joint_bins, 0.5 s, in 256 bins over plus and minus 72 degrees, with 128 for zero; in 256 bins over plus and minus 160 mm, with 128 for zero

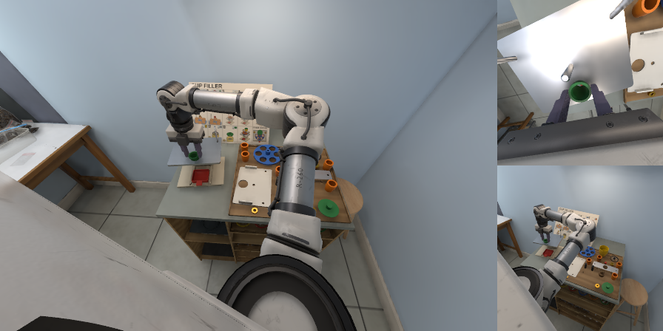R joints -3 107 -91 95 -74 87 77, 571 414 962, 1 0 -100, 36 -93 0, 40. Torso joints 610. Base. Camera 242 33 1400, 61 28 -74, 41 -91 0

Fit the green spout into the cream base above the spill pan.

128 127 126 129 127 126 128 74 128 128 128 128
